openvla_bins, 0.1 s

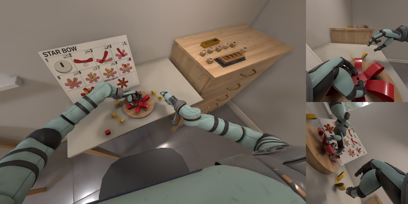R 63 -29 592, -24 -15 96, -58 -77 -26, 22, tips 13 15 105, 13 62 105, 5 37 62. L -83 5 616, 55 74 39, -59 67 -45, 11, tips 16 -22 91, 15 -54 92, 5 -37 54. Base. Camera 552, 3 -53 -84

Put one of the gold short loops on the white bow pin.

128 129 129 128 129 128 60 128 129 128 128 126 128 128 128 128 128 128 128 128 128 128 0 128 127 128 128 128 128 128 128 128 128 128 128
